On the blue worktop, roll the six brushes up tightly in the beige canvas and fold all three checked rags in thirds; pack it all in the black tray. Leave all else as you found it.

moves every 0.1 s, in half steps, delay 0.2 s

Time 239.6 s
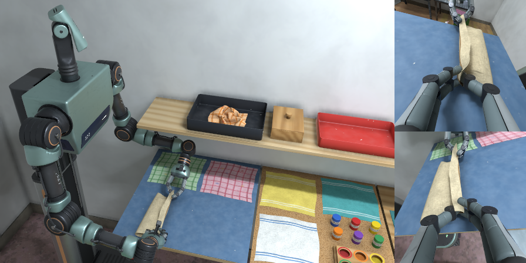C534 R465788489509557581596517477000t500495646i512503647m488505648e386738464 L477788543471557424404482524000t500504645i512496648m488499646e419738604

R514504496496500498500 L512502497502500496500
R511502496497500495500 L511502498500500493500
R511502496498500492500 L510502497499500491500
R510502497497500490500 L510502497498500489500
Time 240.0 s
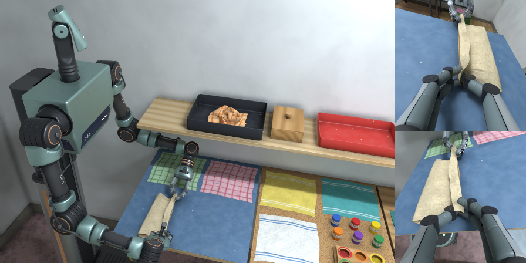C534 R469790488510559580596516477000t500495646i512503647m488505648e390737464 L481790543471559424404484523000t500504645i512496648m488499646e421738603

R509502499497500490500 L509502499498500489500
R504500500496500489500 L507500500497500488500
R503500501495500487500 L506500499497500488500t500484492
R502500499496500489500t500512493i500491495m500489494 L503500498497500488500t500490494i500510494m500506496
